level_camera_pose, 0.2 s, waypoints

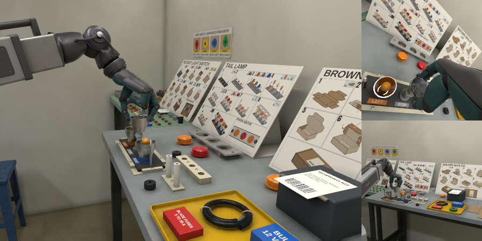R -112 169 755, 1 100 0, 100 -1 5, 46, tips 15 15 122, 24 76 123, 6 77 123, -8 28 65, -17 31 57. Base. Camera 282, 1 23 97, 100 -3 0
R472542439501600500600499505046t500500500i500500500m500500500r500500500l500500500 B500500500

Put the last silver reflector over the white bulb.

R472543439501600500600499505031t501513498i499494499m500494498r500500499l501500501
